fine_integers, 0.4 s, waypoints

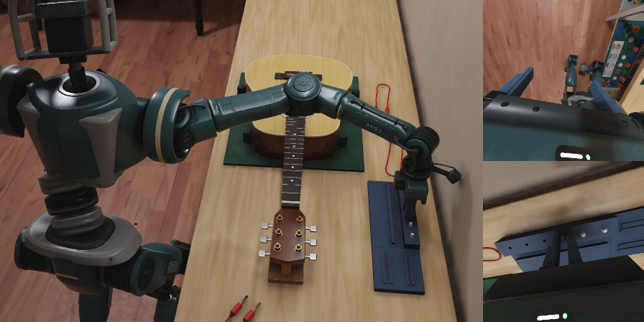R 111 -790 43, -1 0 -100, -98 -18 1, 15. L 308 281 344, 0 0 -100, 0 -100 0, 110. Base. Camera -1027 -720 1119, 73 23 -65, 28 -96 -2
11121,-78984,4262,24041,-20129,-57,1493,30764,28084,34389,31416,5,4,11000,0,0,0

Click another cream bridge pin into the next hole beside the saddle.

11106,-78980,4278,24082,-20076,-31,0,30765,28092,34386,31416,11,3,11000,5,-17,4
